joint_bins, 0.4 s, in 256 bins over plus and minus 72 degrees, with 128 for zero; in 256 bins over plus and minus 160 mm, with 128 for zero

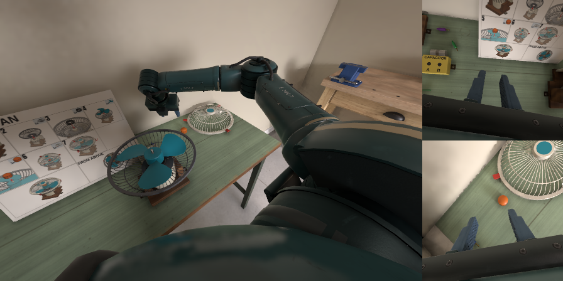R joints 94 34 -98 82 -119 84 89, 621 -245 157, 42 -33 -84, -62 -79 0, 56. L joints 77 69 -55 119 -105 86 38, 484 296 266, 54 -8 -84, -14 -99 0, 27. Torso joints 369. Base. Head -38 43. Camera 94 -51 502, 57 -45 -69, -62 -78 0

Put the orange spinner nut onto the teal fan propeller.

118 124 127 106 120 121 132 123 129 128 128 128 129 129 128 62 126 128 128 128 128 128
